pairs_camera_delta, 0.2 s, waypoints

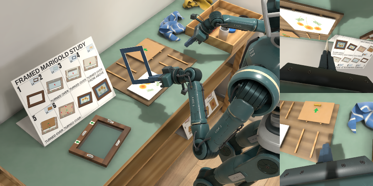R 244 -252 2064, -60 51 62, 20 -65 73, 0. L 52 -65 1764, -79 4 62, -53 46 -71, 1. Base. Camera 2073, 4 -74 -67

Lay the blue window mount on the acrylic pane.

R: position x=+1 y=-1 z=+0 rotation rx=-0.1 ry=-0.2 rz=-0.5 | L: position x=-40 y=+39 z=-45 rotation rx=+23.7 ry=-3.3 rz=-21.1 grip=-1 | base forward=+0 left=+0 turn_left=+0.0
